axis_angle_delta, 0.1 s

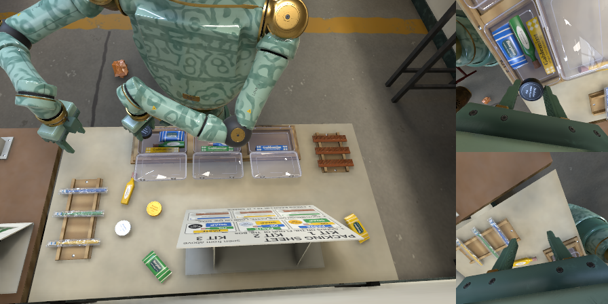R 396 -291 132, 1 0 -100, -100 0 -1, 60. L 289 -121 75, -3 -8 -100, 92 -39 1, 46. Base. Camera 703 200 883, -45 -4 -89, -21 98 6

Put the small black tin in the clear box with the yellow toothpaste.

right position: 0.0 0.0 0.0
left position: -0.1 0.3 -2.7; rotation: 0.61 0.70 0.38 0.1; gripper: 3.7
base: 0.0 0.0 0.0
